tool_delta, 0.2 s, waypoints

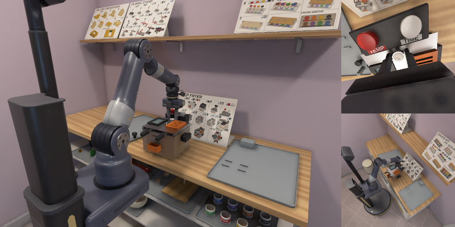R 11 397 1116, 1 100 -1, 86 -1 -52, 37. Base. Camera 563, 0 31 95, 100 0 0

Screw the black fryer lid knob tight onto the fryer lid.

R499495465501500500508 B500500500
